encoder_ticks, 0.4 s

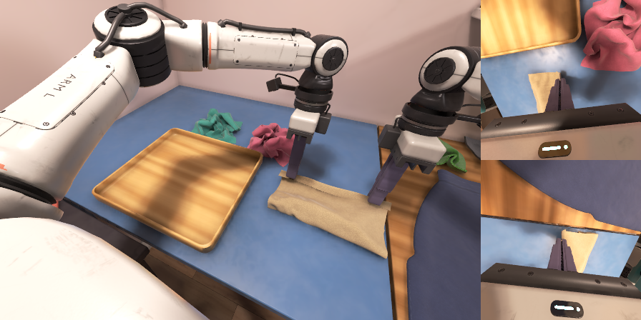R joints 105 9 -107 61 115 -91 -48, 528 -65 45, -13 -2 -99, -98 -12 13, 2. L joints 107 22 -107 75 114 -88 -33, 505 119 45, -14 -2 -99, 98 12 -14, 2. Torso joints 202. Base. Head 32 42. Camera 141 45 398, 63 39 -67, 53 -85 0
3244,2154,829,2744,3358,1017,1496,2,3263,2300,830,2907,3348,1042,1667,2,202,0,0,2048,2412,2526

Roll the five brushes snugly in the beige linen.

3230,2155,828,2748,3349,1030,1499,3,3247,2298,829,2902,3341,1050,1664,3,202,0,0,2048,2414,2526
